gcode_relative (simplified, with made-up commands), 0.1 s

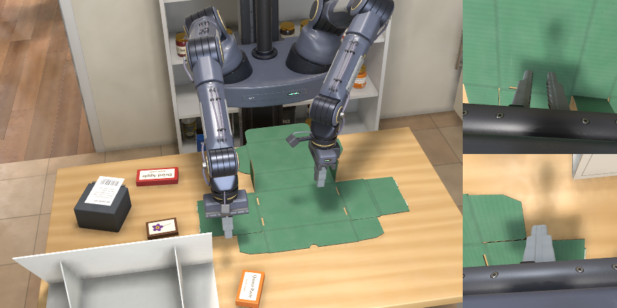R 685 -221 38, 10 0 -100, 0 -100 0, 0. L 577 48 89, 5 -5 -100, -100 -1 -5, 19. Base. Camera 1828 -299 1218, -78 7 -62, 13 99 -5

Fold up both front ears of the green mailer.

T1 G91 G1 X-0.1 Y-0.6 Z-0.3
T2 G91 G1 X13.0 Y20.2 Z-2.7 A-0.5 B-0.4 C11.0 S9.0
